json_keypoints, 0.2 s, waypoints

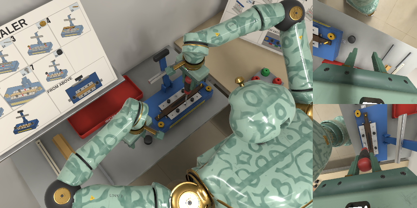R 409 -23 233, 1 -2 -100, 99 14 0, 29. L 359 231 142, 1 0 -100, -28 96 0, 44. Base. Camera 1 392 1096, 41 -27 -87, -55 -83 1
{"right": {"points": [408.8, -21.2, 352.9, 385.3, -26.4, 232.9, 433.5, -19.8, 233.0]}, "left": {"points": [358.0, 230.4, 262.1, 349.6, 261.4, 142.1, 367.8, 200.0, 142.1]}, "base": [0.0, 0.0, 0.000]}

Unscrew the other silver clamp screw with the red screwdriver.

{"right": {"points": [409.2, -21.7, 350.9, 402.2, -29.7, 230.9, 418.0, -16.7, 230.9]}, "left": {"points": [357.8, 231.2, 262.7, 349.4, 262.2, 142.8, 367.6, 200.9, 142.7]}, "base": [0.1, -0.1, 0.000]}
